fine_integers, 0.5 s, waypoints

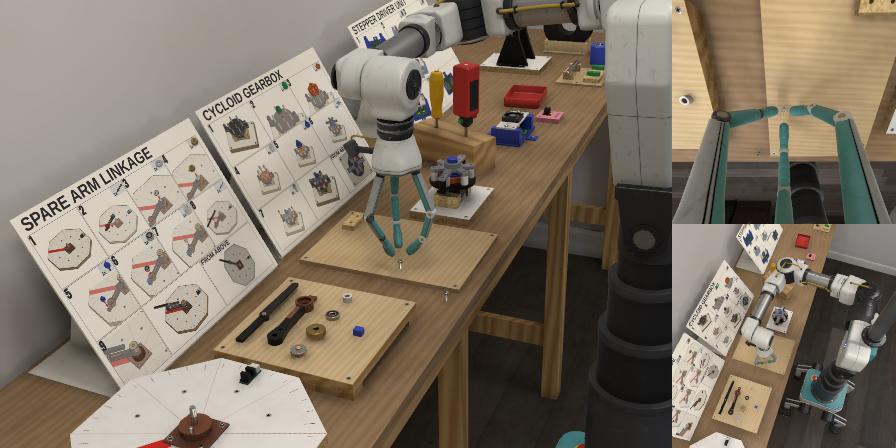R 395 90 42, 0 0 -100, -48 -88 0, 22, tips 0 -17 200, 15 8 199, -15 9 199. Camera -207 1316 770, 46 -77 -44, -87 -48 -6
39530,9038,4246,-30434,7698,33,2157,0,-1700,19958,1484,822,19916,-1517,889,19895

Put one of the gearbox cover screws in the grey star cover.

39484,9088,1765,-30414,7682,15,2210,0,-1720,19964,1513,843,19926,-1549,902,19905
